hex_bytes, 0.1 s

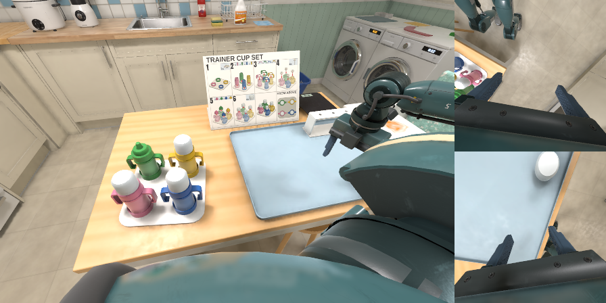R 318 384 348, -1 100 -1, 61 0 -79, 72. L -429 149 -73, 0 100 0, -85 0 -53, 110. Base. Head -32 45. Camera 521, 0 71 71, 100 0 0

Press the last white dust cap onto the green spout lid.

94588A84D7FF8038F157B800800800800800800000800800800800800
